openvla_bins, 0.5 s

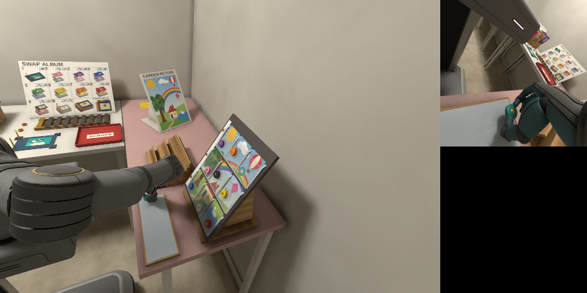R -255 181 721, -10 81 57, -85 -37 38, 11, tips 14 22 90, 15 55 91, 5 37 58. Base. Camera 611, 11 -82 -56

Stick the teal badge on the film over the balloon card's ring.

200 101 91 154 164 80 28 128 129 128 128 129 129 128 128 129 128 128 128
